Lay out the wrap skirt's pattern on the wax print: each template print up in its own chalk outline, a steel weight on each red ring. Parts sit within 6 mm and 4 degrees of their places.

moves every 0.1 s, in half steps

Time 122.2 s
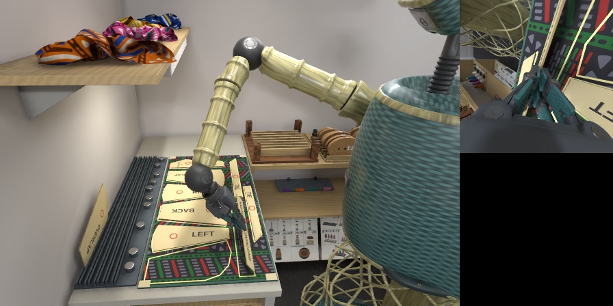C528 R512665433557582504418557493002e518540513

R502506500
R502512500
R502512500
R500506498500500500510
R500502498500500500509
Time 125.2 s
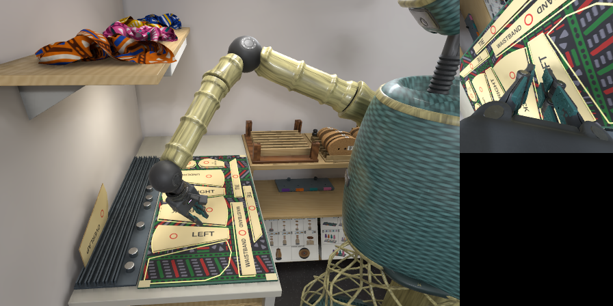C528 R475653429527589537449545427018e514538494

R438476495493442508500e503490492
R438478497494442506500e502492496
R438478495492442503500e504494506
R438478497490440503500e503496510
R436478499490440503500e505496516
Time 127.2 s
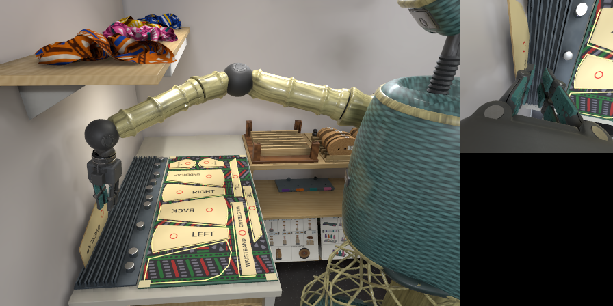C528 R405638427487599500599513495018e509560499

R442502498500468498500
R450500494500480498500
R466500495e491526463
R482500497
R492500499
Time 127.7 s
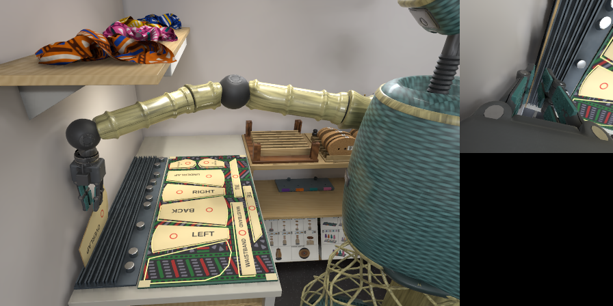C528 R396638426488599499599512508018e505567487

R496498500
R496500500
hold
hold
hold
hold
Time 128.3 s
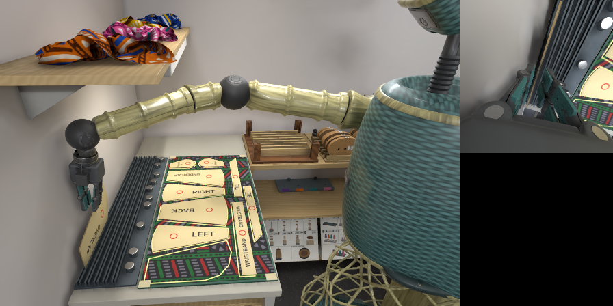C528 R395638426488599499599512507018e505568487

R500516500
R500534500
R500536500
R502526500500498498500
R504516498
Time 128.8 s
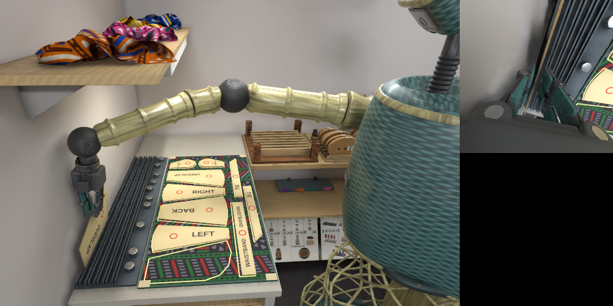C528 R395645426489599499599511508018e505571486

R502510498
hold
hold
R500500500500500500482
hold
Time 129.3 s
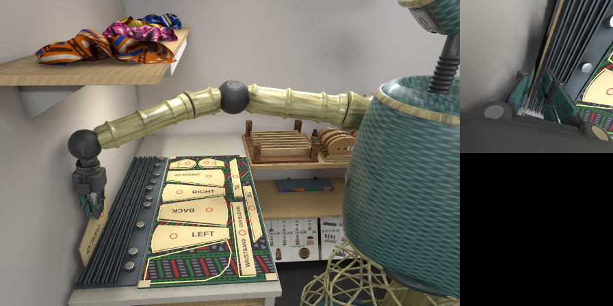C528 R395646426489599499599511508018e505572486

hold
hold
R500496498500502500500
R502488498500500496500
R506480498500500494500
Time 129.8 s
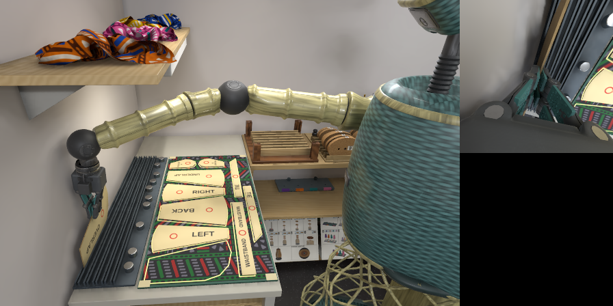C528 R395646426491600499599510508002e505571485

R506472500
R502470502500500498500e500490498
R500474502e500494498
R500482498e500494498
R502490498e498498500
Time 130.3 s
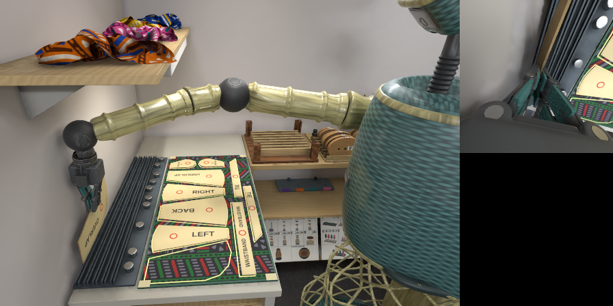C528 R396639426493600499599507508002e505569484

R502494500
hold
R498498500
hold
hold
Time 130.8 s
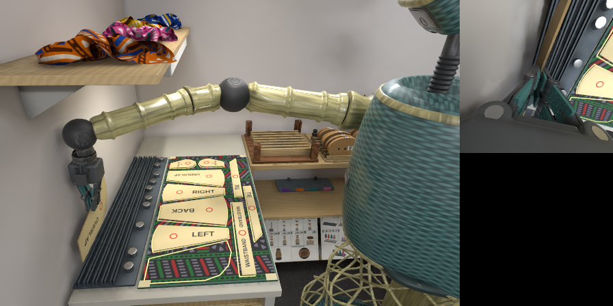C528 R396638426493600499599507508002e505569484

hold
R510494497
R521490490500502498500
R534490481500508494500
R542494471501516490500
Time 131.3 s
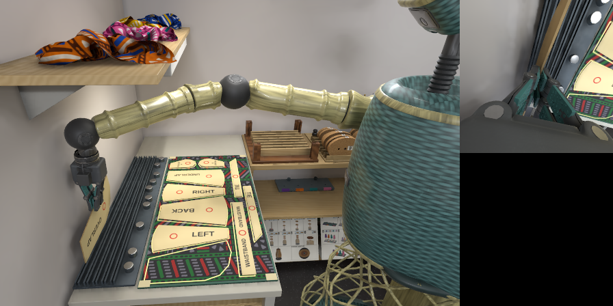C528 R400637424495600500600505505002e505566486

R549498466499528482500
R553500466498538476500
R555502468494544471500e495514488
R554502472492548469500e494526498
R554506478490548469500
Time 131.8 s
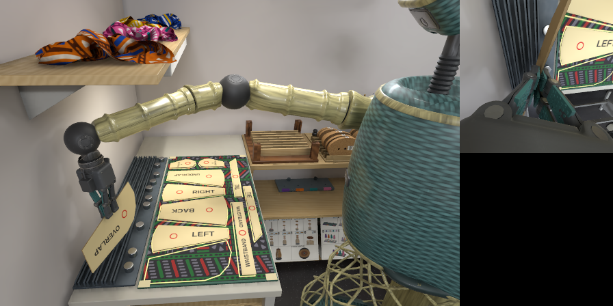C528 R414637415515599495594484471002e505567485

R556508482486548471500
R561508487484548471500
R567510491482550473500
R573516494480550474500e518526600
R576520498476550476500e527534616
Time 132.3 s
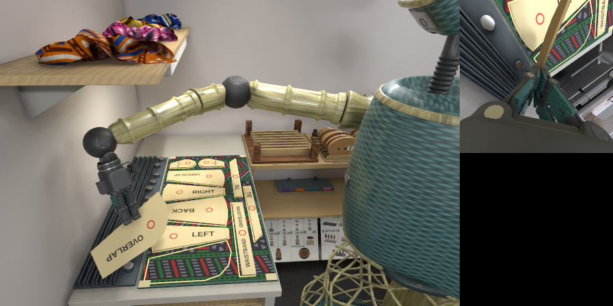C528 R431640412530591470566458438002e508572502

R582524500474548478500e536542625
R588528499471550480500e546542630
R594532497471550484500e554544629
R600534498471548486500e562550627
R600534498471546488500e567550618
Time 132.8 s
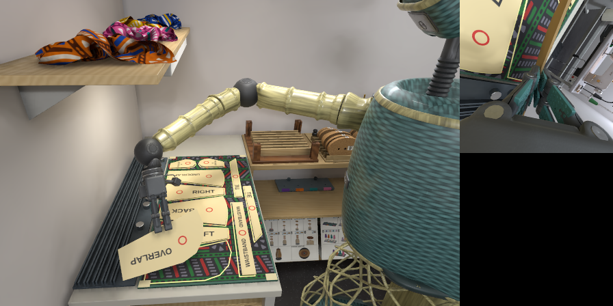C528 R456649411522575437526434430002e520582536

R595532495473542492500
R577530494478532494500
R553520494484522497500
R526512496492512499500
R510508499496504500500
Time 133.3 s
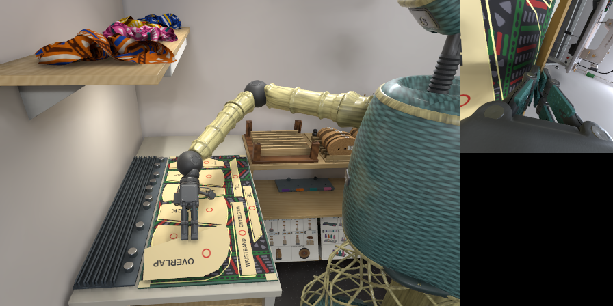C528 R473655409506562422506422438002e532588552

hold
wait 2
R500500498
hold
R500500498
hold
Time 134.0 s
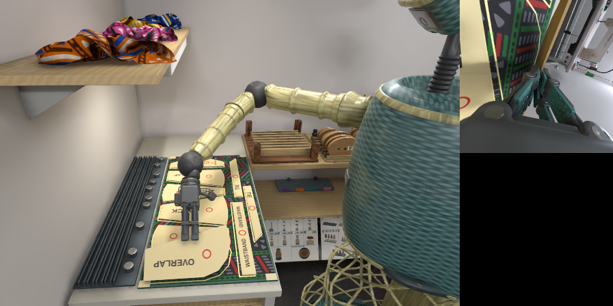C528 R473655409506561421505421439002e532588552

hold
hold
R500504500
R502510498
R502510498
R500506500500500500514
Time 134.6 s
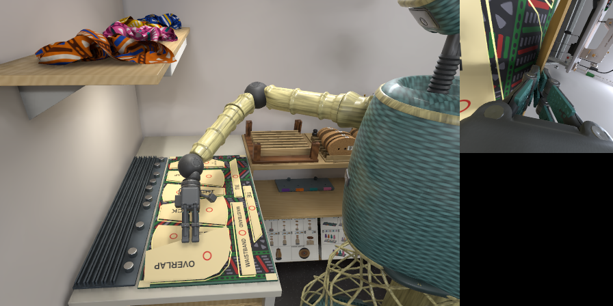C528 R474657409506561421505421439002e532589552

hold
hold
hold
hold
R500508506
R499518512e509518511
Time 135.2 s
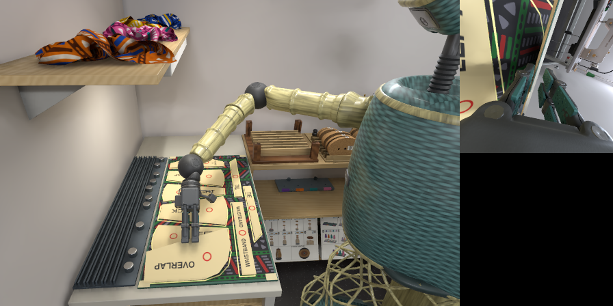C528 R473658410506561421506421439020e532590552

R499528518e508524507
R499532518e509524509
R499536518e509524509
R501542518e509524509
R498526528e515518515
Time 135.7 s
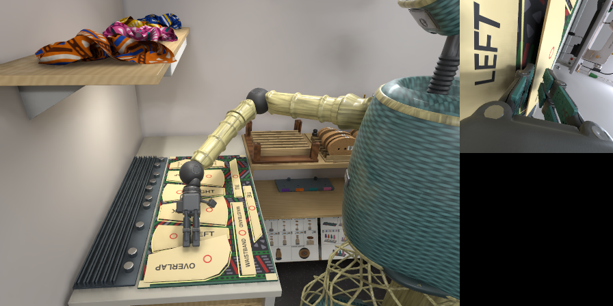C528 R473668415506561421505421439020e534597555

R497508538e520510522
R497496540e522502524
R497488536e520494524
R498484522e513492515
R499480510
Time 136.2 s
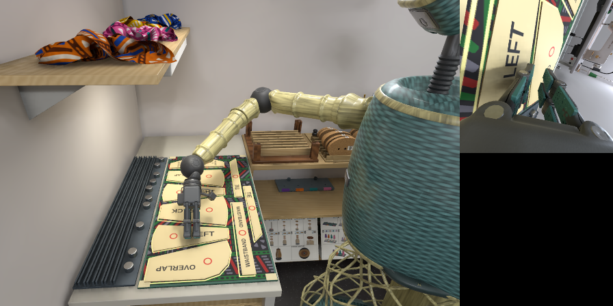C528 R472666424506561421505421439020e539597560

R500484504
R500492504
R500496502
R500496500
hold
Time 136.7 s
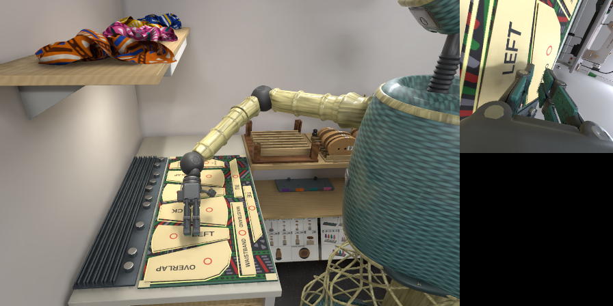C528 R472664424506561421505421439020e540595561

hold
R500500498
hold
R502500498502500500540
R508500501506500500540
R518498501514500501540e494462498
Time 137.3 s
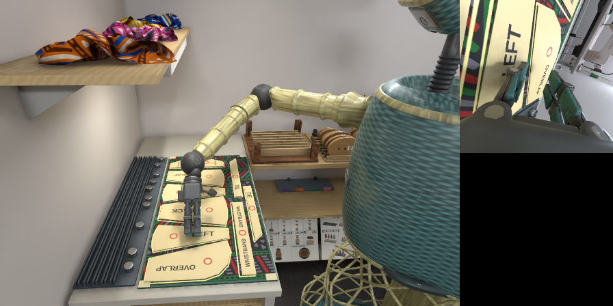C528 R473664425506564423506423436054e539594561

R536496503528500502540e488426493
R550494504540500503540e480386478
R558492504546500504530e473360460
R560492507548500504500e470352442
R566498507552500504500e468350421
